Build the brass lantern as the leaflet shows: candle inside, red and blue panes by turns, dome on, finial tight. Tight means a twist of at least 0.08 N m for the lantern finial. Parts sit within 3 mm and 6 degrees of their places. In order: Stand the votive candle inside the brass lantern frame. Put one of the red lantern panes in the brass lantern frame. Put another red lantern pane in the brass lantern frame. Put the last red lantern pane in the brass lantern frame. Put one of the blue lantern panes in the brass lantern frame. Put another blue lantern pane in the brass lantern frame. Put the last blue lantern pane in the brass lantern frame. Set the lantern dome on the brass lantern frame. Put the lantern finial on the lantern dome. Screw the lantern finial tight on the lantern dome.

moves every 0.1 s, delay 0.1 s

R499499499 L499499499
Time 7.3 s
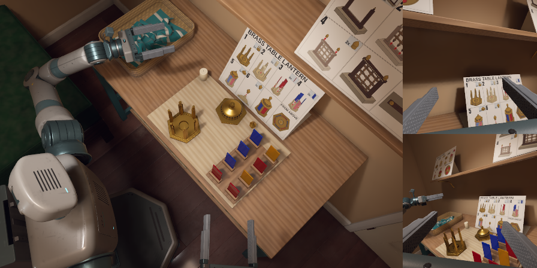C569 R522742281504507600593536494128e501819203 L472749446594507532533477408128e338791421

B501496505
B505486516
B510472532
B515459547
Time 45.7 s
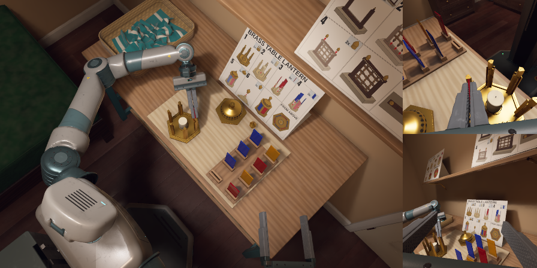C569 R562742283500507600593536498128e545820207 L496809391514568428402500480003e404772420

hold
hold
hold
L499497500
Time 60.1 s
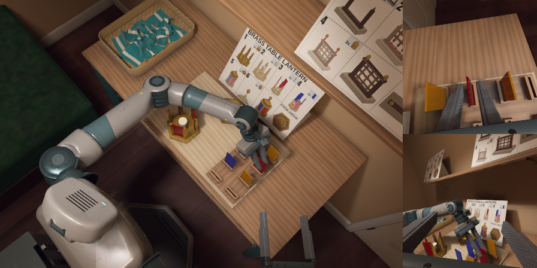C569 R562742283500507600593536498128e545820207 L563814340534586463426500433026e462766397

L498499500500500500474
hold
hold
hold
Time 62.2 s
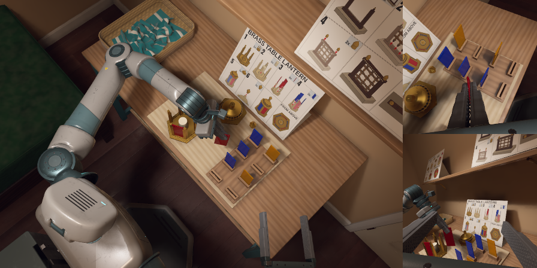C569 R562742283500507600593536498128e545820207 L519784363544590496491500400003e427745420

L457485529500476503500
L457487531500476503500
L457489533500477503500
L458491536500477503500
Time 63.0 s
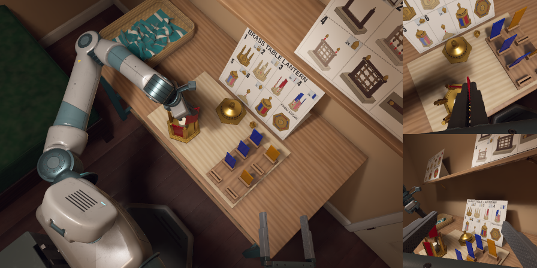C569 R562742283500507600593536498128e545820207 L491778388536592518546499411003e401739425

L462500543499480502500
L467501538500483502500
L475505529500488501500
L483509519500492501500
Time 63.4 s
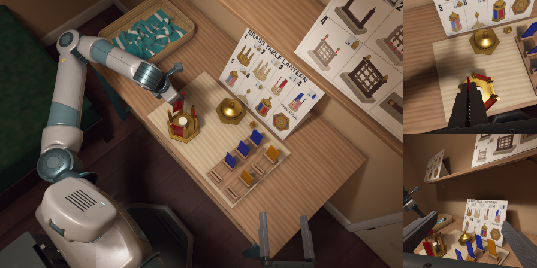C569 R562742283500507600593536498128e545820207 L479779402529593524564500423003e388739425

L491508509
L496504503
hold
hold
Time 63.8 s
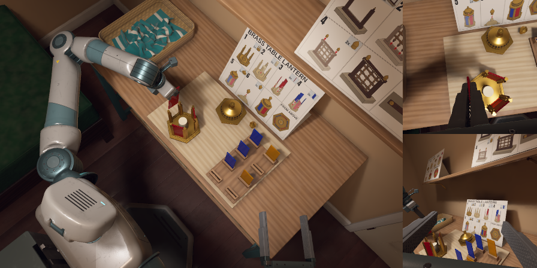C569 R562742283500507600593536498128e545820207 L477781404528593525566500425003e385740424

hold
L499499499
hold
L499499498
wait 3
L499504499
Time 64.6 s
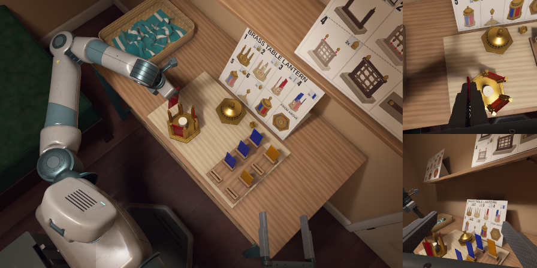C569 R562742283500507600593536498128e545820207 L477781404528593525566500425003e385740424

L499508499
L501509501501499499500
L502506503
L499505500505500495500
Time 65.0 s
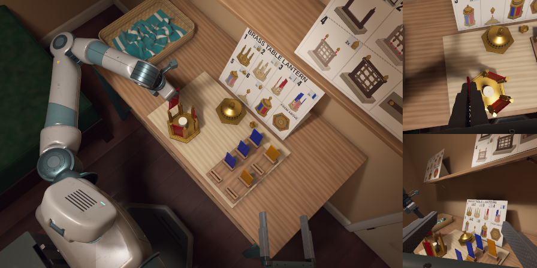C569 R562742283500507600593536498128e545820207 L478784404528593525567500426003e385741424

L495505495508500491500
L493507494509500490500
L495510495506500492500
L497520497
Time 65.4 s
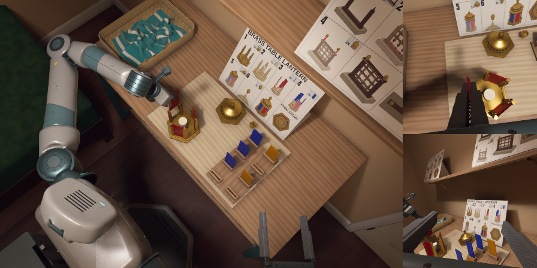C569 R561742283500507600593536498128e545820207 L476787403537587533567500426003e380744424

L499530498
L499540499
L499545499e495523497
L499545499e495521497
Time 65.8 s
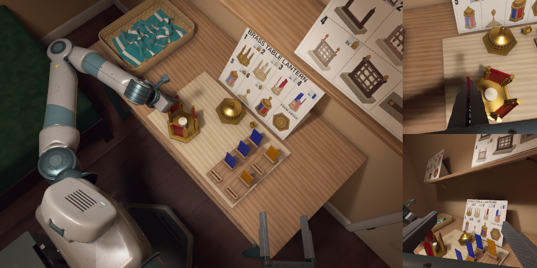C569 R562742283500507600593536498128e545820207 L475799403537587533567500425003e378751423

L499540499e496518497
L499531499
L499522499
R499499499 L499512499
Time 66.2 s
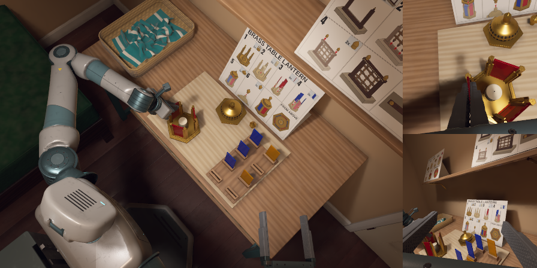C569 R562742283500507600593536498128e545820207 L475811403538587533567500426003e377757422

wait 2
L499500499
hold
L499500499500500500523
hold
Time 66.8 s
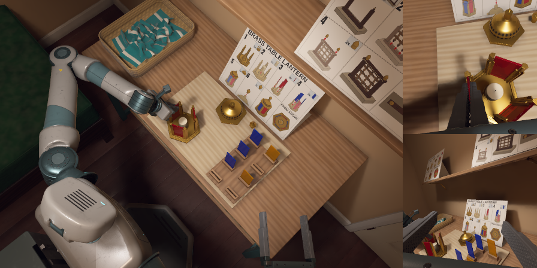C569 R562742283500507600593536498128e545820207 L475812403538586533567500426003e377758422

hold
hold
L499497499
L500490499
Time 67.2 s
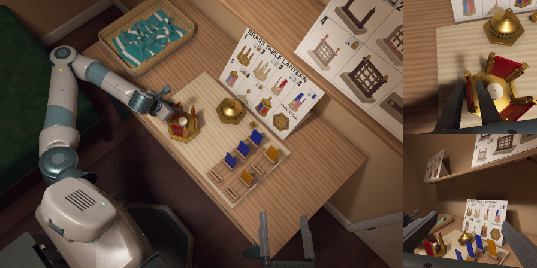C569 R562742283500507600593536498128e545820207 L475813402537587533567500426026e377758422

L500481499
L505471497500501500500
L511466495500503499500
L524473489500510498500
